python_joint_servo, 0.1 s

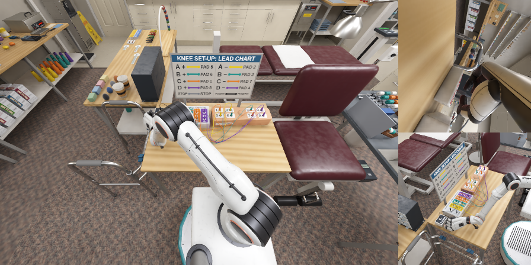R joints -44 62 90 42 -58 -76, 723 457 68, 91 -25 -32, 26 96 0, 5, tips 25 47 155, 25 87 156, 9 61 103, -14 57 92, -31 57 81. Torso joints 562. Base. Head 0 54. Camera 15 159 858, 58 0 -81, 0 -100 0
arm.servo_j([-0.772, 1.086, 1.571, 0.741, -1.013, -1.318])
arm.gripper.move(0.005)
arm.move_thumb(0.025, 0.047, 0.155)
arm.move_index(0.025, 0.087, 0.156)
arm.move_middle(0.009, 0.061, 0.103)
arm.move_ring(-0.014, 0.057, 0.092)
arm.move_little(-0.031, 0.057, 0.081)
torso.move(0.562)
base.move(0.000, 0.000, 0.000)
head.move(0.001, 0.951)

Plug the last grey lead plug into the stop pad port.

arm.servo_j([-0.763, 1.047, 1.595, 0.715, -0.980, -1.257])
arm.move_index(0.025, 0.086, 0.156)
arm.move_middle(0.009, 0.062, 0.104)
arm.move_ring(-0.014, 0.057, 0.094)
arm.move_little(-0.031, 0.057, 0.083)
